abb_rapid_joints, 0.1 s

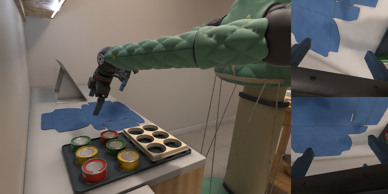R joints 63 46 -75 113 54 -69 38, 779 -126 1015, 41 23 -88, -48 88 0, 110. L joints 75 36 -89 91 76 -54 66, 890 65 986, 27 -38 -89, -11 90 -42, 110. Torso joints 821. Base. Camera 904 800 1204, -30 -92 -25, -95 30 5
T_ROB_R: MoveAbsJ [63.1,46.0,-75.3,113.0,53.8,-69.4,38.3], vmax, fine, tool0;
T_ROB_R: g_MoveTo 110.0;
T_ROB_L: MoveAbsJ [75.0,36.1,-89.0,91.1,76.2,-54.5,65.8], vmax, fine, tool0;
T_ROB_L: g_MoveTo 110.0;
Set_torso [820.9];
Set_base [0.0,0.0,0.0];

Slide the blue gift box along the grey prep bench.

T_ROB_R: MoveAbsJ [62.1,46.8,-74.9,112.2,57.8,-76.2,42.4], vmax, fine, tool0;
Set_base [0.0,-0.1,0.0];
